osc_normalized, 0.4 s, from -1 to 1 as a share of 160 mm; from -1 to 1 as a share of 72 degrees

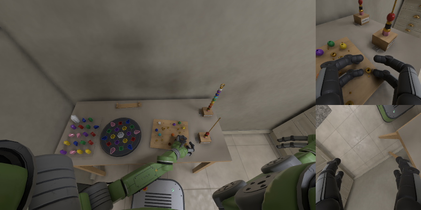R 300 -634 219, 0 0 -100, 51 86 0, 126, tips 18 -74 147, 18 74 147, -18 74 147, -18 -74 147. L 385 -168 29, 62 -58 -53, -68 -73 0, 20, tips 18 18 131, 18 -18 131, -18 -18 131, -18 18 131. Base. Camera 104 2 812, 58 4 -81, 6 -100 0

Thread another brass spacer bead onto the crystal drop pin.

[0.000, 0.000, 0.000, 0.000, 0.000, 0.000, -1.00, 0.000, 0.000, 0.000, 0.000, 0.000, 0.000, 0.000, 0.000, 0.000, 0.000, 0.000, 0.000, 0.000, 0.000, 0.000, 0.000, 0.000, 0.000, 0.88, 0.000, -0.041, -0.001, 0.000, 0.050, 0.000, 0.000, 0.043, 0.000, 0.000, -0.045, 0.000, 0.000, 0.000, 0.000]
